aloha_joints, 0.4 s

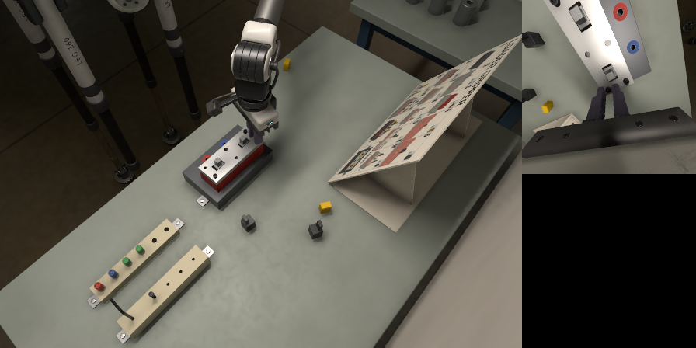R joints -58 102 92 121 80 82 -138, 652 -22 104, 0 0 -100, -97 25 0, 14. Torso joints 664. Base. Camera 1019 -389 823, -35 36 -87, 74 67 -2
[-1.013, 1.783, 1.599, 2.118, 1.401, 1.437, -2.406, 0.13, 0.664, 0.000, 0.000, 0.000]

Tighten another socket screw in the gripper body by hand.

[-1.013, 1.784, 1.598, 2.120, 1.400, 1.438, -2.410, 0.00, 0.664, 0.000, 0.000, 0.000]
